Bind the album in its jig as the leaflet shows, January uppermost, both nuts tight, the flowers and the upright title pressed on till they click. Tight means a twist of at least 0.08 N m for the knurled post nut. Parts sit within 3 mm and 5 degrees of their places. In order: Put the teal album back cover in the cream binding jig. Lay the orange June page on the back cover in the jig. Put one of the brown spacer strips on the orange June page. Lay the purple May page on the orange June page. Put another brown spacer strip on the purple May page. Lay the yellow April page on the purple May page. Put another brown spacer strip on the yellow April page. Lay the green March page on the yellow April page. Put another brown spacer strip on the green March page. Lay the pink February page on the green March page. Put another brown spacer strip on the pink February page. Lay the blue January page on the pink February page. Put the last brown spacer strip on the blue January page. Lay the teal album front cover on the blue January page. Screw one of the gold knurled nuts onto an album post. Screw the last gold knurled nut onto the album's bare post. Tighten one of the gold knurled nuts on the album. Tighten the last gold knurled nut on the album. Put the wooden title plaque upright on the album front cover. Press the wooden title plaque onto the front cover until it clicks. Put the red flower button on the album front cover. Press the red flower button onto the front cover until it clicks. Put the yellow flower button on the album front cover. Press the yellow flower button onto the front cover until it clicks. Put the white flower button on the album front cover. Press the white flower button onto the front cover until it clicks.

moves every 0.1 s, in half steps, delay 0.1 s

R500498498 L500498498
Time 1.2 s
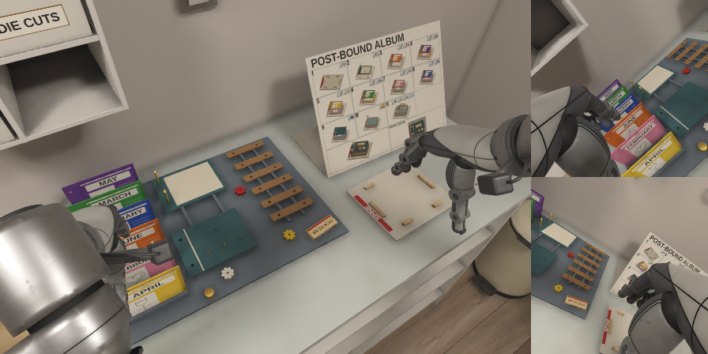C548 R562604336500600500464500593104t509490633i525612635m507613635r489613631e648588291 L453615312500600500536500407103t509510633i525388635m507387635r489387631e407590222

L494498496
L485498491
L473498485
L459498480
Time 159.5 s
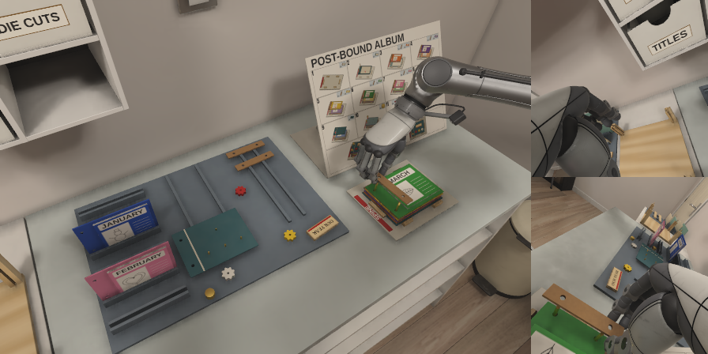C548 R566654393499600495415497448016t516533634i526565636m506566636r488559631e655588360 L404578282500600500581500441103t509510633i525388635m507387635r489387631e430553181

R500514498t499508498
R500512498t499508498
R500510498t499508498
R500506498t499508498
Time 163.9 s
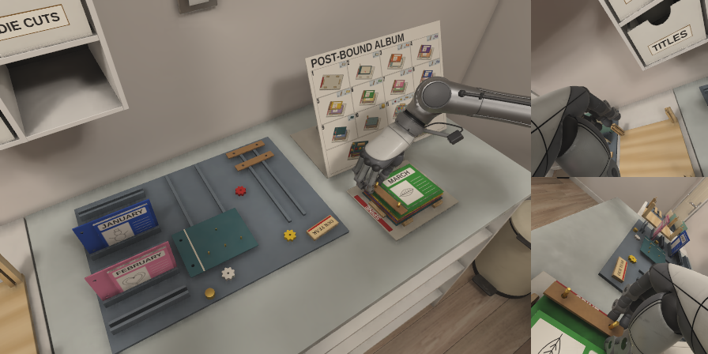C548 R566662392495600502414497449018t515532634i526566636m506567636r488559631e656593356 L404578282500600500581500441103t509510633i525388635m507387635r489387631e430553181

Rt500499500i500501500m500501500r500502500
Rt499496500i500503500m500503500r500504500
Rt499494500i500504500m500504500r500504500
Rt499494500
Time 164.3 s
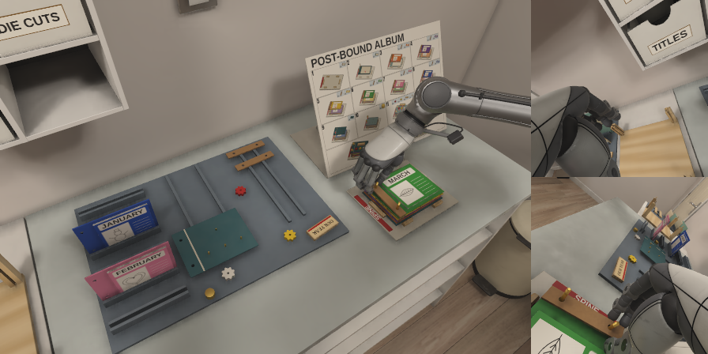C548 R566662392495600502414497449022t515530634i526568636m506569636r488563631e656593356 L404578282500600500581500441103t509510633i525388635m507387635r489387631e430553181

Rt499495500
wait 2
R502496498t499495501
hold
R502494498
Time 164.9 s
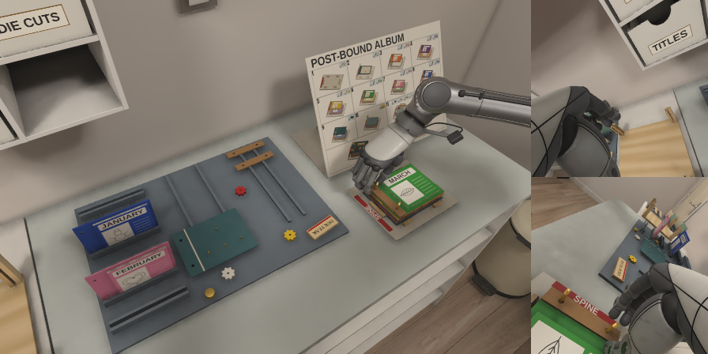C548 R566662392495600502414497449027t515528634i526570636m506571636r488565631e656593356 L404578282500600500581500441103t509510633i525388635m507387635r489387631e430553181

R502484498
R500472498t500501500i499500499m500499499r500507500
R492460494498504500500t501505500
R477454491492510500500t501506500
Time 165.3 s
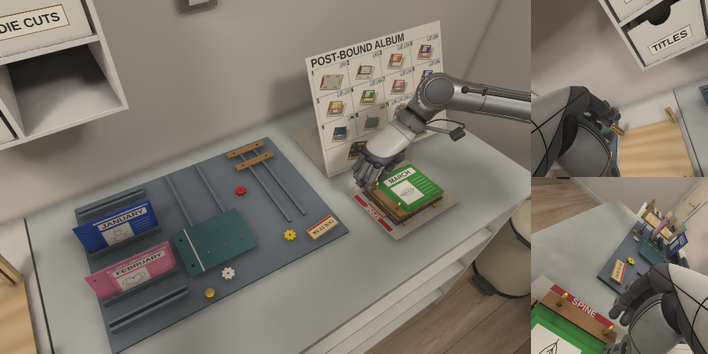C548 R566659392495600502414497449030t514525635i525570636m506571636r488566631e657592356 L404578282500600500581500441103t509510633i525388635m507387635r489387631e430553181

R459458482486516503500
R441462477480524503500
R422474470474532505500
R410484465470536506500
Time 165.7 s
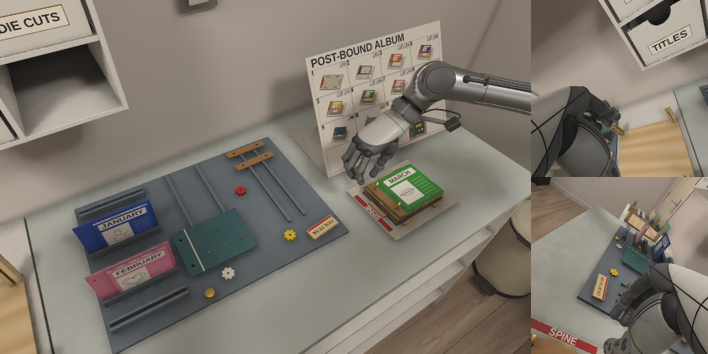C548 R558650389494600493408491461024t515530635i525570635m506570635r488571631e655591358 L404578282500600500581500441103t509510633i525388635m507387635r489387631e430553181

R404490463470538506500
R402490461470540506500
R402490459468542508500
R402492459468542508500e449566481
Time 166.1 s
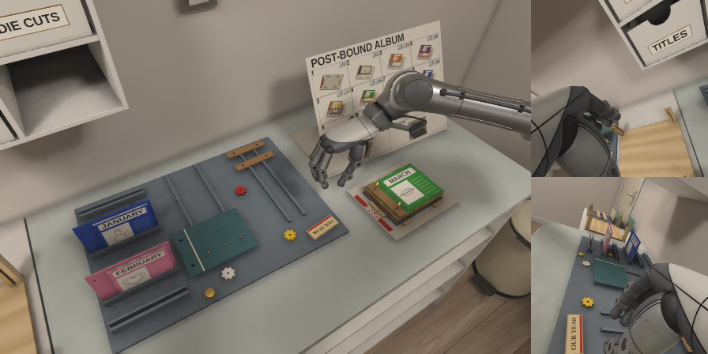C548 R537648381486595473402483491023t515531635i525570635m506570635r488571631e646600359 L404578282500600500581500441103t509510633i525388635m507387635r489387631e430553181

R403494457470540510500e446574471
R403494455470542510500e444578461
R405494451471542512500e439586445
R403494447473542514500
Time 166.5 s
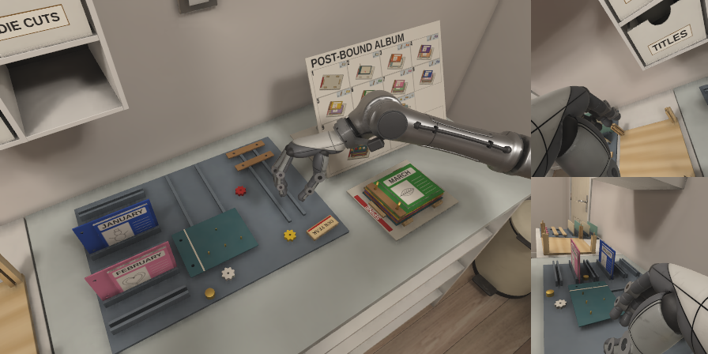C548 R514646371471586458405480526023t515531635i525570635m506570635r488571631e635614354 L404578282500600500581500441103t509510633i525388635m507387635r489387631e430553181

R403496443475544515500
R405496441475544515500
R405496441475542515500
R407498443475542515500
